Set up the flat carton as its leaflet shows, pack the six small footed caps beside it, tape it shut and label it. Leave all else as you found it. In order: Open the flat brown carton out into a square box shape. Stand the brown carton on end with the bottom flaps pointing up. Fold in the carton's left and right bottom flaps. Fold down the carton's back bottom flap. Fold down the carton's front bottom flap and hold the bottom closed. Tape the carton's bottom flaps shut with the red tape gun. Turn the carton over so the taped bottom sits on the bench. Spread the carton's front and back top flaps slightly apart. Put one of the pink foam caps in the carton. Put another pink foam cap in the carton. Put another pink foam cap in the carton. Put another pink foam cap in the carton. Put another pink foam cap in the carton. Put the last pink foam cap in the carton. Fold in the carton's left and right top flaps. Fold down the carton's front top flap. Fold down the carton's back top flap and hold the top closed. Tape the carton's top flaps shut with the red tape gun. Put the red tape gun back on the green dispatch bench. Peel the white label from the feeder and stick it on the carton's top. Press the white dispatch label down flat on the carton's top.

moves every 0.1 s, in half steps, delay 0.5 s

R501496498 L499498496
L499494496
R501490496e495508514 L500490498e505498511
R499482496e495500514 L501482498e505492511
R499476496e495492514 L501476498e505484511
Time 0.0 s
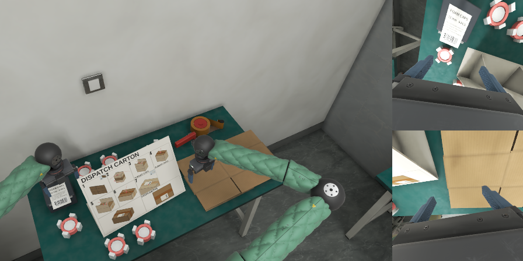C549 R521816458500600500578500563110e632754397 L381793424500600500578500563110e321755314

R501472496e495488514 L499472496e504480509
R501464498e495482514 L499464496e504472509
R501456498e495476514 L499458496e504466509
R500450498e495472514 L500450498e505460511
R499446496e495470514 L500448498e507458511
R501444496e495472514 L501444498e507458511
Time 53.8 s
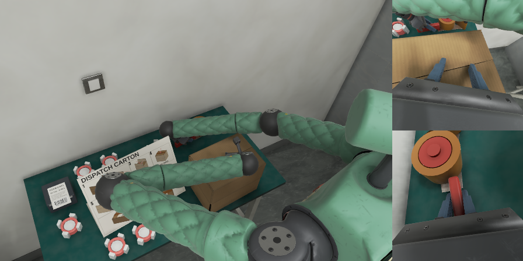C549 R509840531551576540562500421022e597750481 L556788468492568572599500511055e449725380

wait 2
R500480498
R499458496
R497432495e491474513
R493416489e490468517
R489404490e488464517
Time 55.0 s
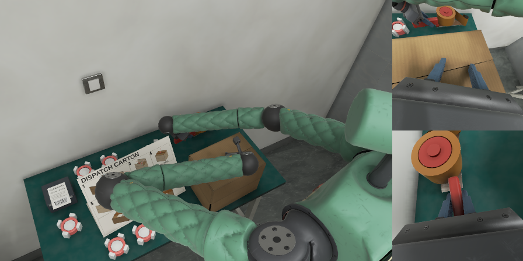C549 R508828530550577539562500421022e600746486 L556788468492568572599500511055e449725380

R535404438468478504500e545424553
R537400432466476504500e539390561
R538400425464476502500e532372558
R532400418462474503500e522366548
R527404413462474503500e515364538
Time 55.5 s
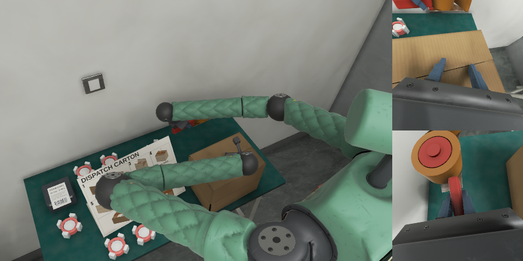C549 R507804525548580537565496424022e606737494 L556788468492568572599500511055e449725381

R522404411462474503500e512396524
R517408408462474503500e507434513
R512412405462474503500e502446508
R507412402462474503500e495462503
R500414397460472505500e489490498
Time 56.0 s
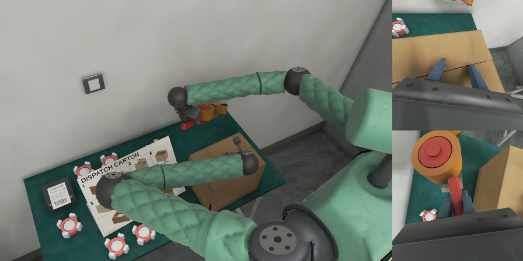C549 R515780507537591518580478444022e620711509 L557788468492568572599500511055e449725380

R493420393458472506500e480508494
R488422388456470506500e469516491
R479428388454468507500e456524486
R474436391454468505500e446530482
R466448391450468506500e434544475
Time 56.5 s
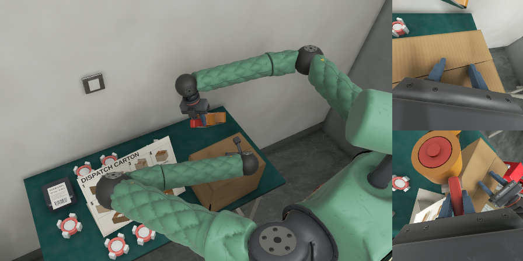C549 R519757482532594491591467475022e625691513 L557788468492568572599500511055e449725380

R457460397450468508500e427552468
R450472403450468508500e420538466
R450484411454470505500e417522464
R457506430464476502500e428528464
R470528454478484501500e447540467
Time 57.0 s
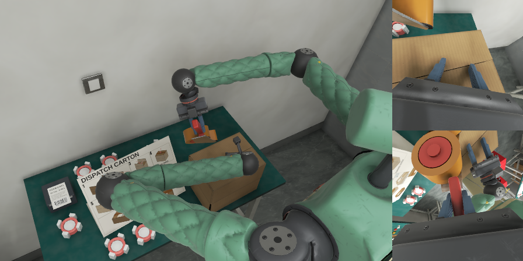C549 R515739455533587462595470514022e618695511 L557788468492568572599500511055e449725380

R484548475489492498500e465542473
R493562489499496494500e476536479
R499560496503500493500e484530483
R501550496503500495500e487524487
R501526498
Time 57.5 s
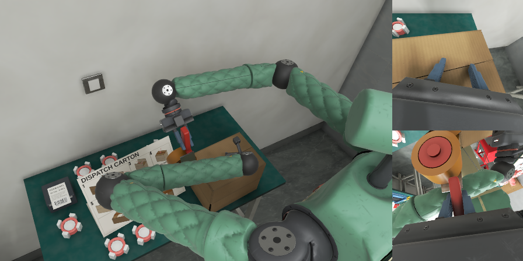C549 R503734432542567439587488548022e600704503 L556788468492568572599500511055e449725381

hold
hold
R502494500
hold
hold
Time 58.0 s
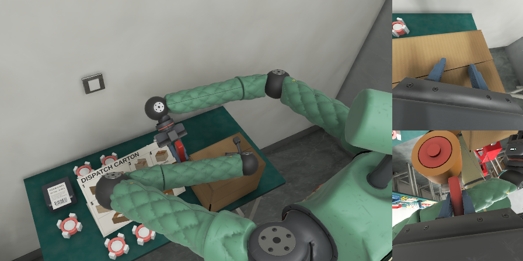C549 R501749428547564439585486551022e595712499 L556788468492568572599500511055e449725381

R504496501
hold
R504494501
hold
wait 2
R512506505498502499500
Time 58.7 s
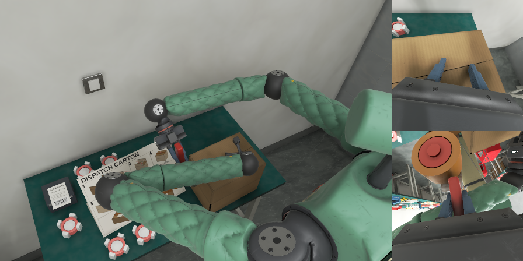C549 R500751428547564439585486551022e595713499 L556788468492568572599500511055e449725381

R521514511
R528512516
R528502516
R524498513
R518494506
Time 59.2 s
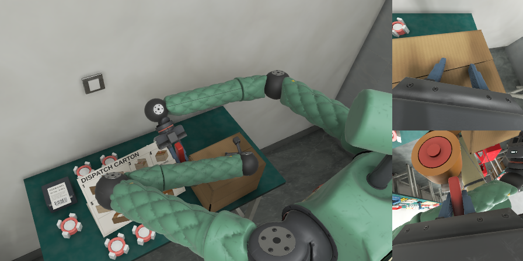C549 R501750428547564439585486551022e595713499 L556788468492568572599500511055e449725381

R515476505
R514454505501498498500
R514440509500498498500
R519440510498500500500
R526446514495500505500
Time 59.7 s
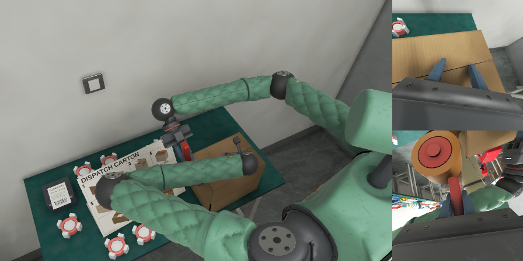C549 R506753431546563437585488551022e602715501 L556788468492568572599500511055e449725380

R536458520494500510500
R545472526491498514500e552498519
R553484531490500517500 L502508500
R557492534490500517500
R562498535491500514500
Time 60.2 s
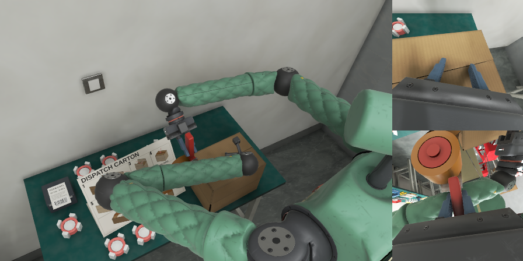C549 R509742433543563435586494551022e606712504 L556788468492568572599500511055e449725381

R557500534493500512500 L501504498
R550502529494500510500 L501500498
R538502520496500507500 L503490495
R525502510497500503500 L507478488
R515502505498500500500 L521476466
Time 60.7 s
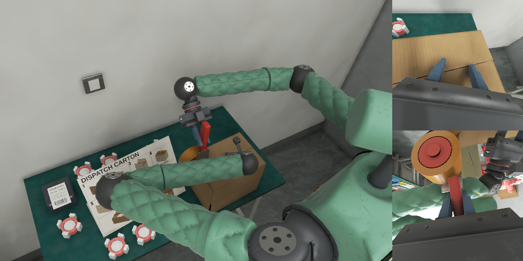C549 R522737441534563430585511551022e623713509 L556788468492568572599500511055e449725380

R513502501499500502500 L532482443e504510499
R513502501499500502500 L538496435e508518500
R513502503499500502500 L536504442e510522500
R515502505497500505500 L525518459
R520502508495500505500 L511524479
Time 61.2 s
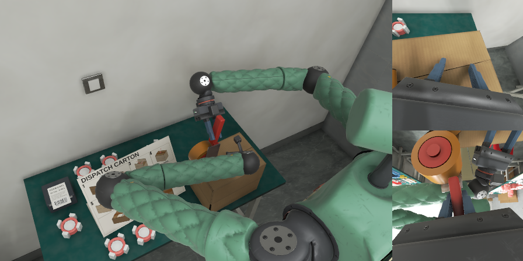C549 R532737447529562427584520550022e638715511 L557786467492569572599500511055e448725381

R533504517496500507500 L504520493
R548504528494500510500 L501512496
R574508544489500515500
R600512556486498520500e621512492 L500512498
R617516567485500524500e640508483
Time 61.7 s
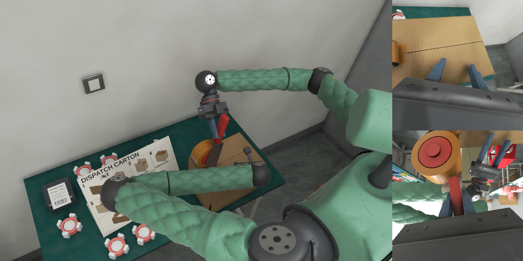C549 R535737449526561425583525550022e644716511 L565787454492569572599500511055e451730381

R622520572485500524500e642504476
R620524572485500524500e635502470
R620526572485500524500e625498464
R618530571487500522500e616494460
R619534570487500524500e607490458
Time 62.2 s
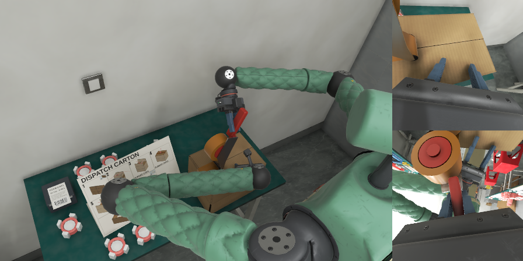C549 R554739460517557420577543547022e666719510 L566788453492568573599500511055e452732380

R617538569487498524500e594486461
R612538566487498522500
R605542561485500522500
R593544554487500522500
R574540544490500519500
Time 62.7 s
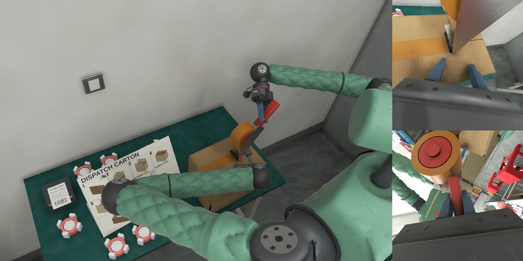C549 R586745479503546411563568537022e704719501 L566788454492568573599500511055e451732379

R559536533491500514500
R550538527491498514500
R543540525491498514500
R529544518490500519500
R516546506490500517500e484530500
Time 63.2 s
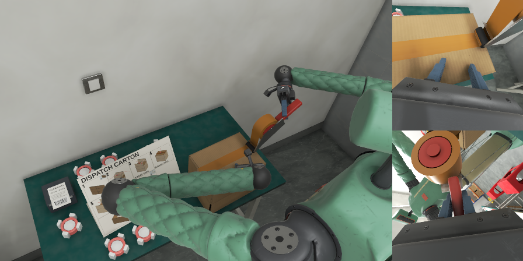C549 R613756496492531405542587525022e726716490 L566788454492568573599500511055e451732379

R499532496493500512500e479526505
R487516491496500507500
R485506487497500505500
R487504489
R489512490
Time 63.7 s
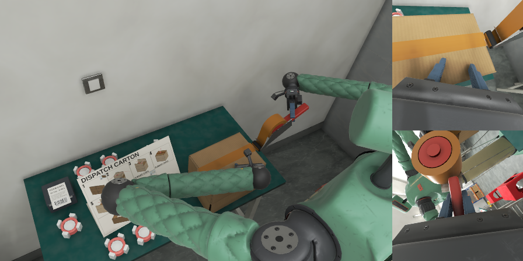C549 R624768503489521403529594517022e730718487 L566788454492568573599500511055e451732379

R490522492
R492526492
R492524492
R494514493
hold
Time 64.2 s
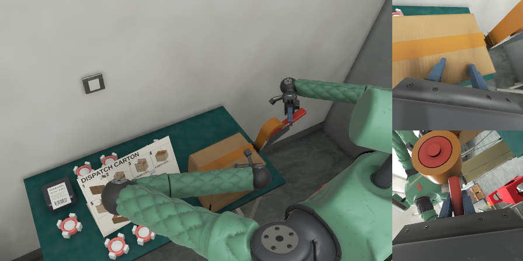C549 R623773502488519403527595516022e728721487 L566788454492568573599500511055e451732379

hold
hold
R509488502497500505500
R521480511499500502500
R533470519501500498500
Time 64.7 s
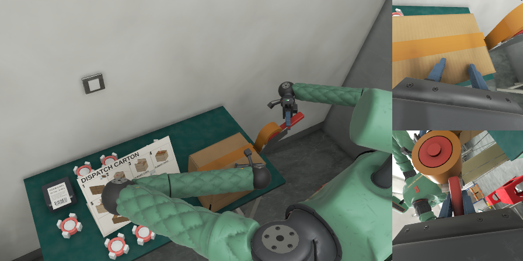C549 R622780502489519403527595516022e726724487 L566788454492568573599500511055e451732379

R536458520504500493500
R529438518506500490500
R521420511507500486500
R514408507510500483500e514456505
R512404505510500483500e512456505
R510402506508500484500e506462507
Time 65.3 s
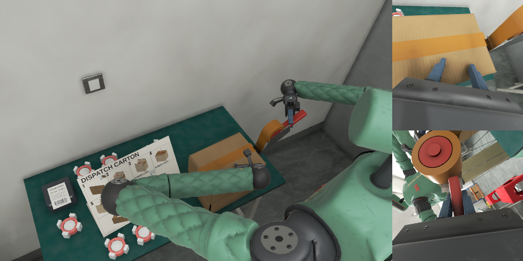C549 R626776504489520403528595516022e728722486 L566788454492568573599500511055e451732379

R505412505508502484500 L498508499
R484450504513510487500 L495490503
R456496504516518488500 L487468507492504502504e489460513
R421530506521528483500 L469446499479516505500e465408510
R397544508529536477500 L451438485461530507508e446362498
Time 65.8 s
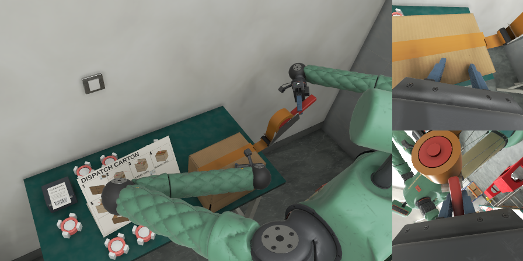C549 R632757508493531405542587525022e735709486 L566788454492568573599500511055e451732379

R389548508533540476500 L436442472450542508500e438338480
R391548507534540478500 L432446463448550504505
R395546508532538478500 L431454459452554497500
R401544509530536479500 L431464461456554488506
R408542510528534481500e460522520 L432476465466552479500e463410431
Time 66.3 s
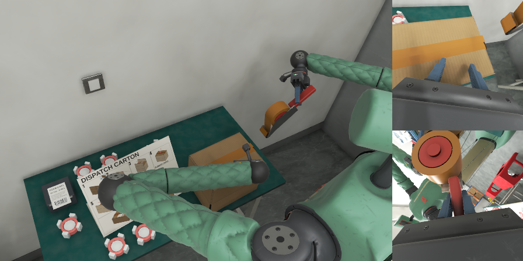C549 R624750510488546412559575530022e735705487 L563783455494573568600502506058e448723380

R412540511529534483500 L435484470475548471500e465444424
R416538512526532481500 L438490472481546465506
R416538512526532481500 L440500473492542459500
R416534512528530481500 L439508476501538454500
R414536510530532480500 L438520474509534453506
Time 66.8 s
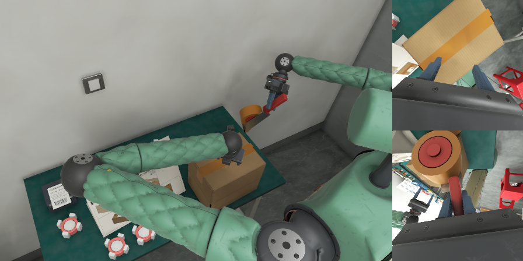C549 R597763514475574437584548523022e724710493 L545771447515594530593497462074e433686368

R416534510528532481500 L445530476519526452500
R418536509528532481500 L448540480529520450506e501604407
R422534510528530481500 L455548484534510455500e507594418
R427530511529528483500 L463552490538502462500e512586429
R434526509525526484500 L470552493540496468505e518588438
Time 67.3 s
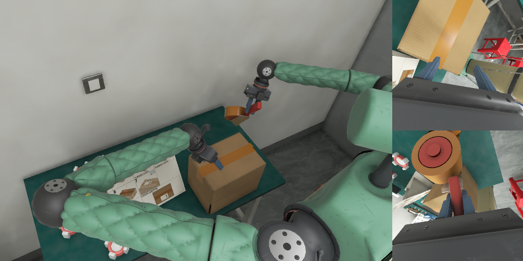C549 R575774518477591466596527505022e709715500 L529770440552586505564465432080e424686343

R436526507523526484500 L472558496539490474500e521584442
R440524508523526484500 L479560499539486481500e523578451
R442522508523524484500 L484562502538482487500e529580456
R440526506525524484500 L488564503538480489503e535588459
R428530509528528481500 L497568507535480492500
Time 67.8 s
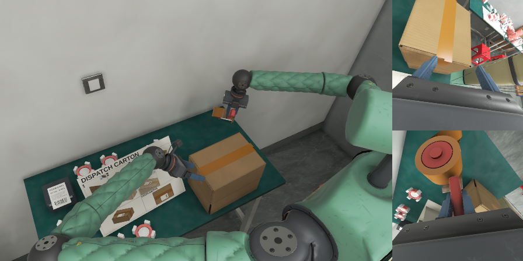C549 R554784521489599495598510481022e686720507 L516781437582556513538465414092e424709319

R416534512531534476500 L509574512531482493500
R406536512535540473500e315518476 L520560516519488495500
R404540511537540473500e308516461 L526540516e535566510
R410540509537536475500e312520446 L521518511
R422544508533534476500e322524433 L513506503500500502500
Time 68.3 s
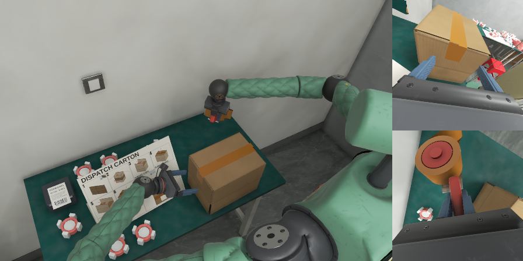C549 R538792524506599515591501460022e661725509 L510797437586532539545489411100e430729303

R450552508525524484500e366526437
R477564506516514490500e407530444
R502574508e442536454
R513578509e458538461
R517578510e466538463
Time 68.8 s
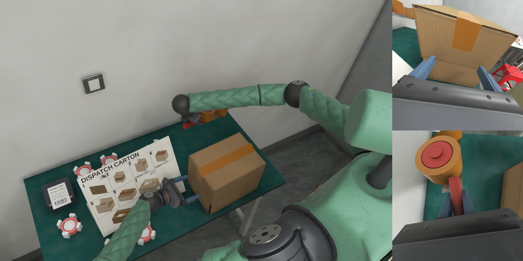C549 R514803527537586535571497430022e618729502 L513811440583522551552499415100e440748299

R514576507e460538460
R511562504e460532462
R511550502503500497500e463528464 L501498498
R509534502e464522468
R508532500502500500524e468518471
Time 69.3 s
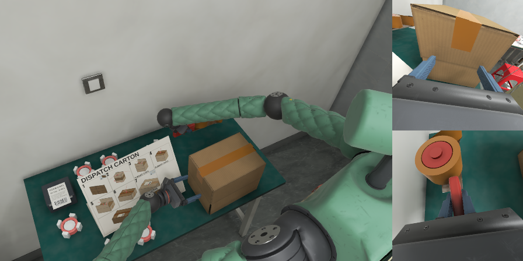C549 R507820530548579538562500422022e601736492 L513811440583522551552500415100e439747300

R507522503
R504512501
R504502501
hold
R503496497499500502500
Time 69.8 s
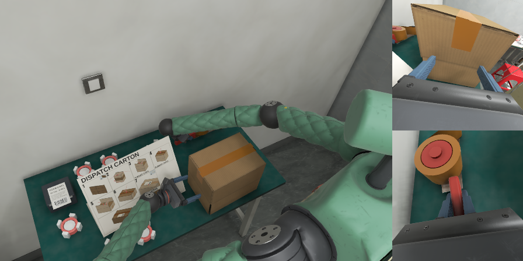C549 R509836531551576540562500422022e596743486 L513811440583522551552500415100e439747299

hold
hold
hold
hold
hold
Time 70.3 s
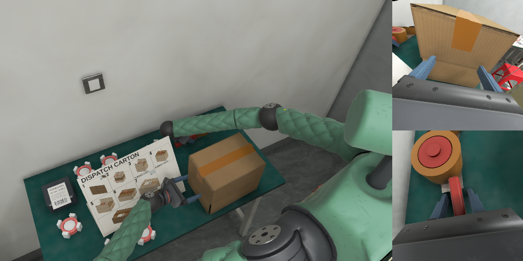C549 R510840532550577540562500421046e596745485 L513811440583522551552500415100e439747300

hold
L504496501
L506496501
hold
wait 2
R502494500 L502498501
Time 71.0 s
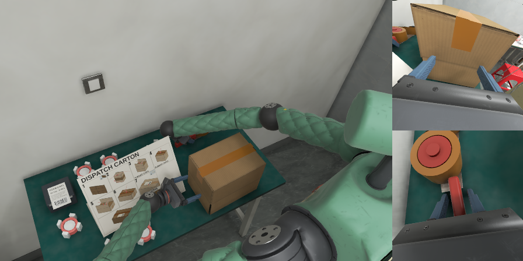C549 R510840531550577539562500421046e596745485 L513811440583522551552500415100e439747300

R502488500 Le512518505
R499472496
R496452493
R491418490
R491396488498498500500e499460523
R501392487488492501500e512456532
R522408489473486500504e533464535
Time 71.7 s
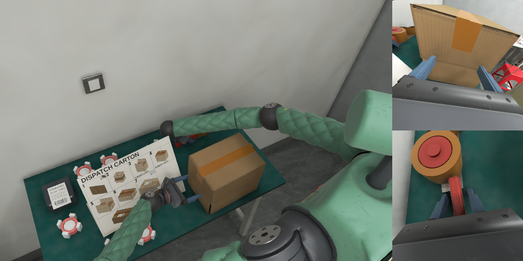C549 R509839532550577539562500421046e596744485 L513811441583522551552500415100e440748300

R547434491453474501500e561474539
R568458492439464502507e579484539
R579470494431460504500e584492532
R580472491430458506503e582496524
R578472490433456512500
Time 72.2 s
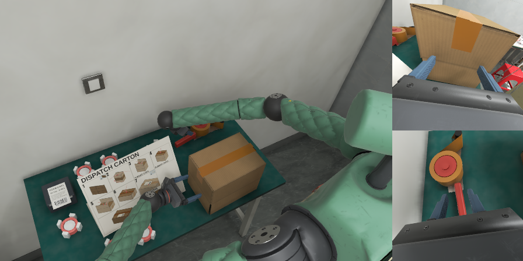C549 R507819529548579538564498423046e602736493 L514811440583522551552500415100e440749299

R577474488436456515504
R575474486438456523500 L501498498
R575474486437456529503
R574476484442456534500
R572476483446458540503
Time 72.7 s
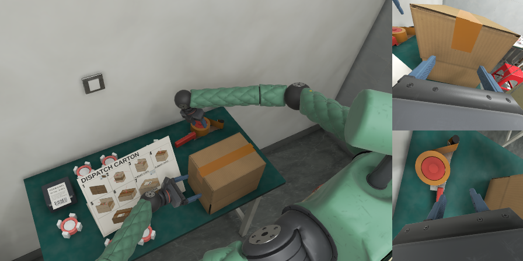C549 R523807527538592507584468457056e626731504 L514811441583522551552500415100e440749299

R572478481448458547500e580518491
R569478479453460554504e579520487
R567480478459464559500e582524481
R562482475464466564504
R559486474471468569500
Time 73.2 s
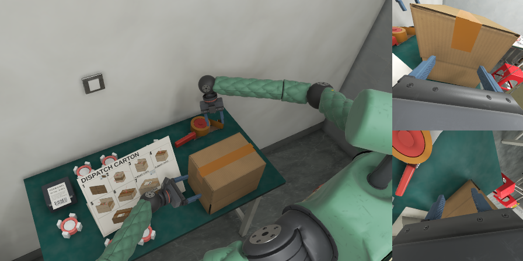C549 R542800523523592468597480511063e651732506 L514811440583522551552500415100e441749299

R558488474477472569504
R557490470485476574500
R550492470491480574504
R548496468498482579500
R545500465504486579504e573528452
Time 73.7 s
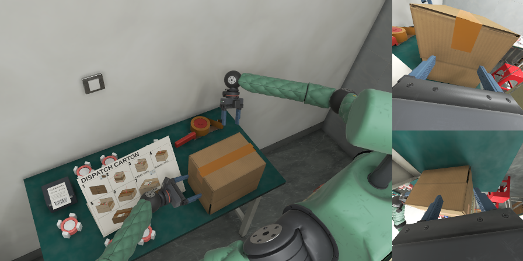C549 R559795518496577437582538542074e677737502 L514811440583523551552500415100e441749299

R543504463512490577500
R540506462520492575504
R533510459528494574500
R533514457534498574504
R528518454539500571500
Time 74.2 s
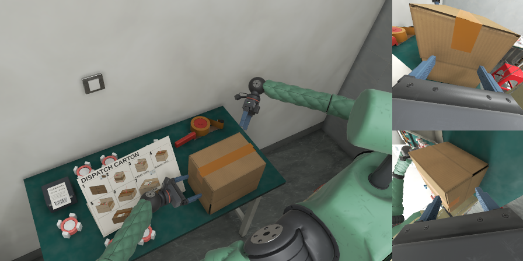C549 R573793511466557425529582549082e702745490 L514811440583523551552500415100e441749299

R527524450545500567504
R522528447550502564500e547538423
R519530448553504559500
R507534451546504549500
R494538456535504535500
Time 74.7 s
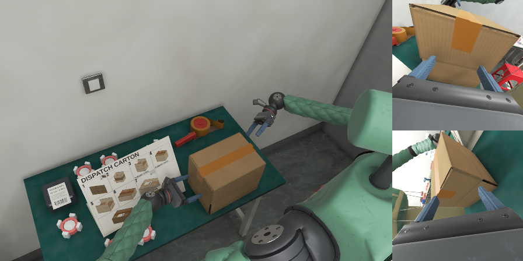C549 R583796501438538431470570565094e723751473 L514811441583523551552500415100e441749299

R482536467519502520500
R476532477506500507503
R481518488
hold
hold
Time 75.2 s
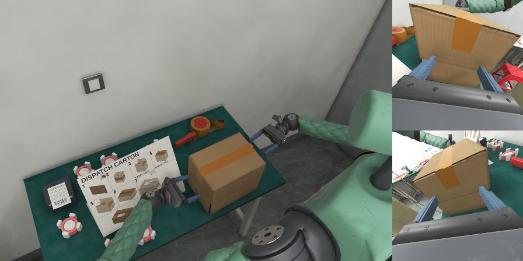C549 R589804488419525447448512584098e737760452 L514811440583523551552500415100e441749299

hold
hold
hold
hold
hold
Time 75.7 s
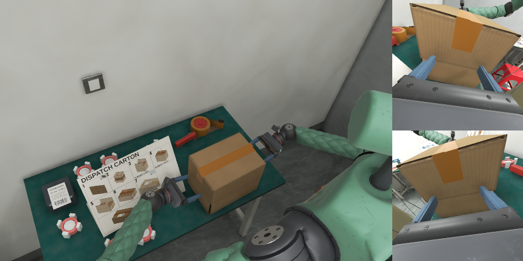C549 R584811484417522449448500585101e734768445 L514811441583523551552500415100e441750300

hold
R499498496 L499498496
R499498494 L497498497
hold
hold
hold
